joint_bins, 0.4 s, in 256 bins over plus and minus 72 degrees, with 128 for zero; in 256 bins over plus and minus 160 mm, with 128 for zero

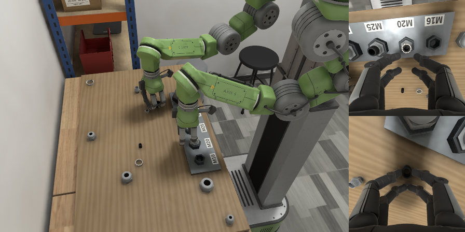R joints -16 -21 73 51 133 130 36, 466 -86 39, 0 0 -100, -39 92 0, 18, tips 19 -17 145, 18 17 145, -18 8 142, -18 -7 142. L joints -12 -46 84 73 56 -142 -29, 382 133 76, 0 0 -100, 11 99 0, 26, tips 18 21 146, 18 -21 146, -18 -19 146, -18 20 146. Torso joints 769. Base. Camera 547 740 832, -14 -68 -72, -98 19 1

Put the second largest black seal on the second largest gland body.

122 116 144 131 120 140 117 4 128 130 128 128 125 128 128 126 128 128 130 128 132 173 115 99 132 122 128 71 128 130 128 128 126 128 128 126 128 128 130 129 131 128 128 128
